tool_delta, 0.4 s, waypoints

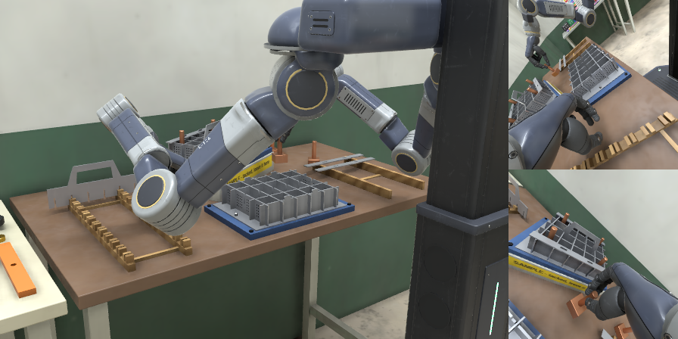R 75 364 1478, -11 99 9, -74 -14 66, 3, tips 15 37 124, 24 54 126, 5 57 126, -10 42 57, -21 39 56. L -181 428 1146, 0 100 0, -82 0 -57, 19, tips 15 -30 124, 24 -64 125, 6 -64 125, -10 -41 66, -21 -39 59. Base. Camera 505, 0 30 95, 100 0 0

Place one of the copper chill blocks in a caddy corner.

R513476471503504473497t502519493i498490496m500491496r499499500l501500500 L500500500500500500501t500499500i501500500m500500499r500500500l500500500 B500500500
